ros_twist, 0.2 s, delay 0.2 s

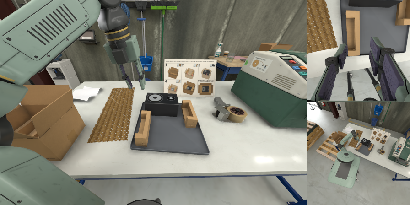R 610 -28 294, 15 -21 -96, -29 -94 16, 40. Base. Head -12 35. Camera 242 -19 457, 80 -17 -57, -21 -98 0

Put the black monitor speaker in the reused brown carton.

twist: {linear: {x: 0.000, y: 0.000, z: 0.000}, angular: {x: 0.00, y: 0.00, z: 0.00}}
gripper: {position: 0.040}
cmd_vel: {linear: {x: 0.011, y: -0.068}, angular: {z: 0.00}}
head: {pan: 0.00, tilt: 0.00}
